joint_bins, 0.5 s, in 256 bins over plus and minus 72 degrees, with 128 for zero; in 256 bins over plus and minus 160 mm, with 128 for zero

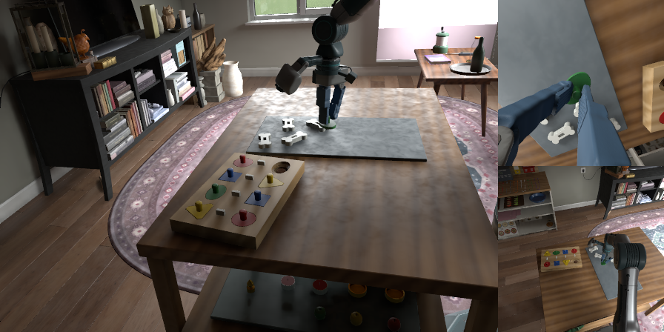R joints 17 40 93 5 46 19, 612 -161 88, 4 5 -100, 63 77 7, 15. Torso joints 153. Base. Camera 483 920 529, 29 -83 -47, -96 -28 -8

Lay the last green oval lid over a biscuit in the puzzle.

112 131 121 125 128 180 34 128 128 128 128
